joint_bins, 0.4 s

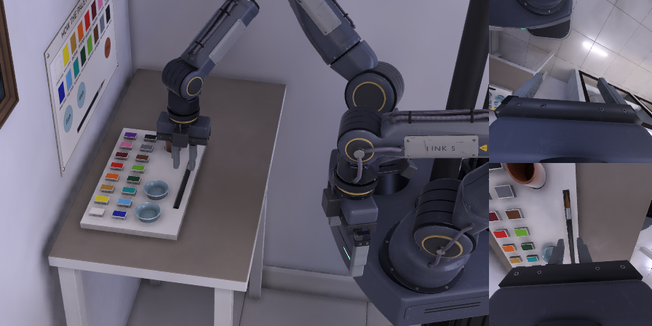R joints 31 39 34 103 -52 55 -38, 462 -261 68, 0 0 -100, -94 34 0, 25. L joints -28 -17 -12 123 -23 80 22, 261 241 270, 0 0 -100, 0 100 0, 110. Torso joints 529. Base. Camera 643 1154 1209, -17 -76 -62, -98 20 3

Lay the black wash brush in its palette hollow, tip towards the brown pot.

130 82 153 149 162 150 126 152 128 128 128 128 128 128 128 255 128 128 128 128
